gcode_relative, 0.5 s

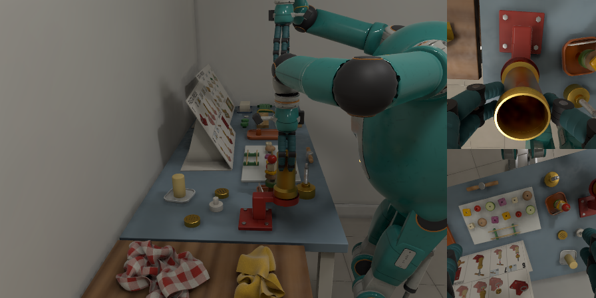R 373 -33 412, 0 0 -100, 0 100 0, 126, tips 0 -75 146, 12 74 147, -12 74 147. L 321 264 180, 1 -3 -100, 19 -98 3, 41, tips 0 31 146, 12 -27 146, -12 -29 146. Base. Camera 210 1127 544, 28 -89 -35, -96 -29 -4

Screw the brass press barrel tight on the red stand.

T2 G91 G1 X0.3 Y0.0 Z-0.3 A0.8 B-1.2 C-55.8 S26.5
